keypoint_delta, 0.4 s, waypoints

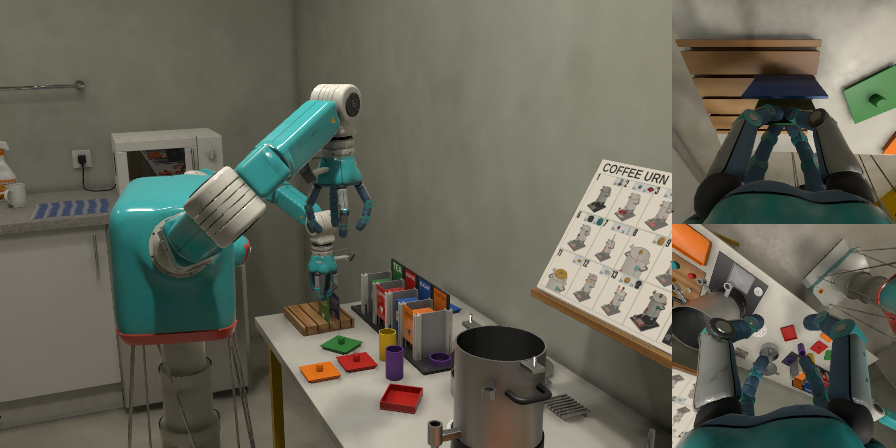R -2 306 1219, 0 100 0, -17 0 99, 60, tips 0 -37 123, 36 0 123, 0 36 123, -36 0 123. L -52 688 1920, 0 100 1, 92 0 -39, 6, tips 0 10 124, 10 0 124, 0 -10 124, -10 0 124. Base. Camera 784, -1 24 97, 100 2 0

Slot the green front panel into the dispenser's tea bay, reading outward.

R500500500499500504501500496t500500500i500500500m500500500r500500500 L500487500493499503505499498t500475481i467500471m500534470r533500472 B500500500
